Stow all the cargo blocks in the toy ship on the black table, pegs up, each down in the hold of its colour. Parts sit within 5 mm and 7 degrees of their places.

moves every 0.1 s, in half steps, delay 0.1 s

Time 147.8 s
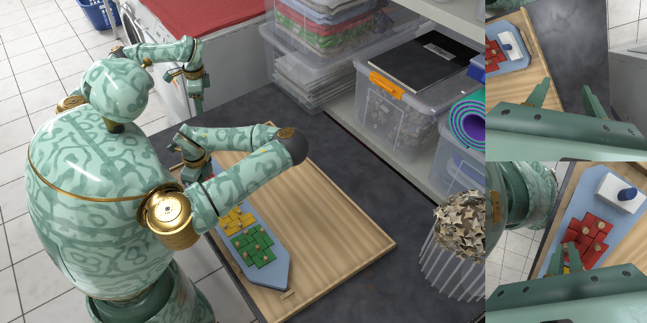C548 R452740440499600500535500594010e517668411 L451714511500600500494500600060e387681536

R500518500
R498508499
hold
hold
hold
R500500500500500500510
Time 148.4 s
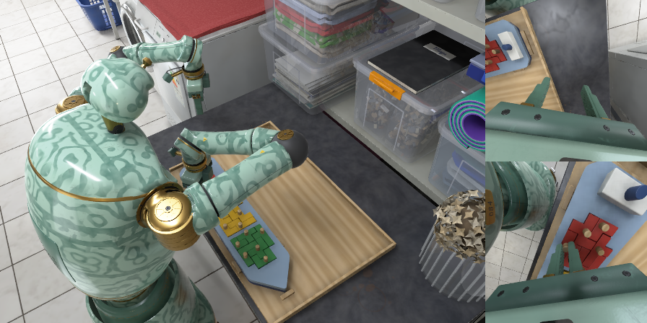C548 R452743440499600501535500594010e517670412 L451714511500600500494500600060e387681536

R500500500500500500509
hold
hold
R498490499
R498478499
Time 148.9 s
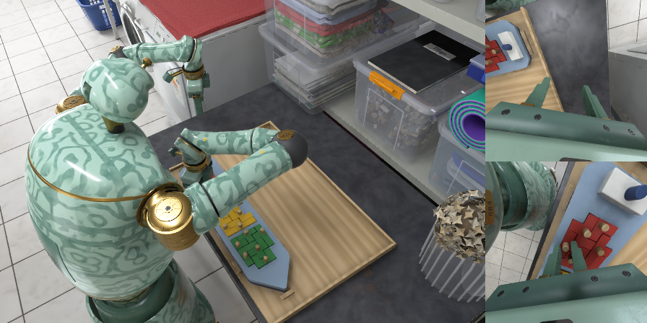C548 R452742440499600500535500594019e517669412 L451714511500600500494500600060e387681536

R512462495500500500503
R532446487
R558442478500500500511
R583454468
R596466461500500500511
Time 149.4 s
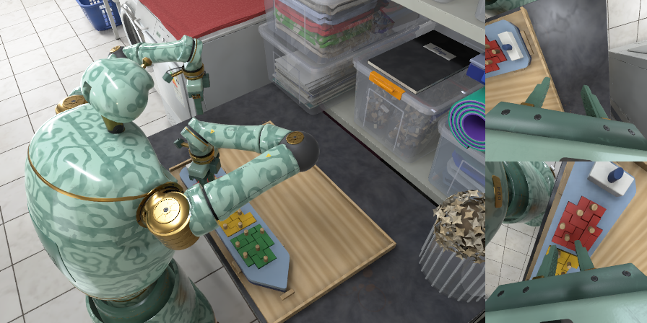C548 R465729435499600501535499594033e524660396 L451714511500600500494500600060e387681536

R602472460
R602474460498500499512
R600474462
R602474460498500499504
R605474460
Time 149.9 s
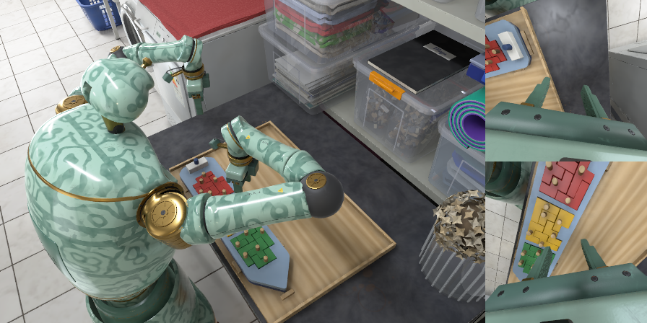C548 R492722425499600501535499594060e528657361 L451714511500600500494500600060e387681536

R600476462
R596478464
R577482471
R552486479
R530492489
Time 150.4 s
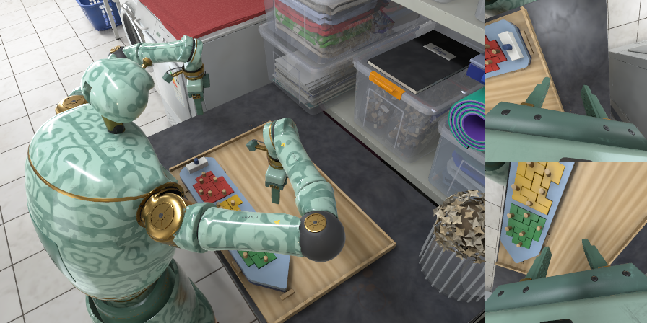C548 R515716416499600501535499594060e525658344 L451714510500600500494500600060e387681536

hold
hold
hold
hold
hold
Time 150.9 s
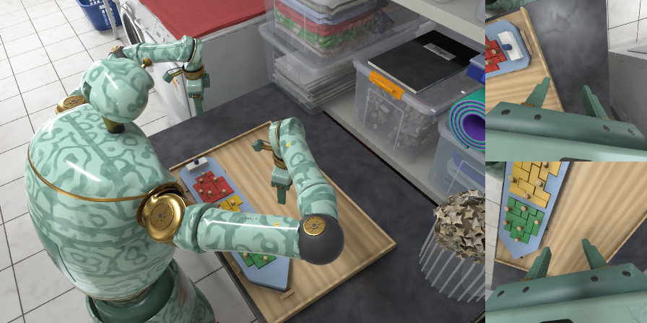C548 R516716416500600501535500594060e525658344 L451714511500600500494500600060e387681536

hold
hold
hold
hold
hold
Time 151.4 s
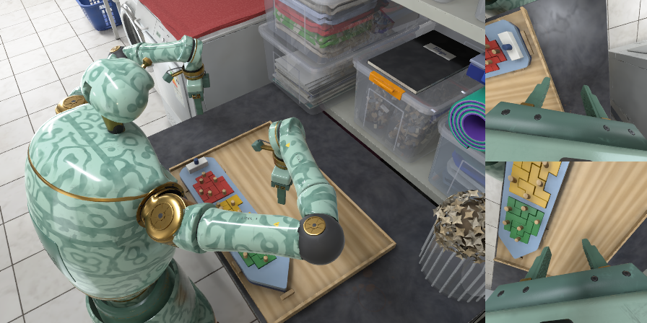C548 R516716416500600501535500594060e525658344 L451714511500600500494500600060e387681536

done
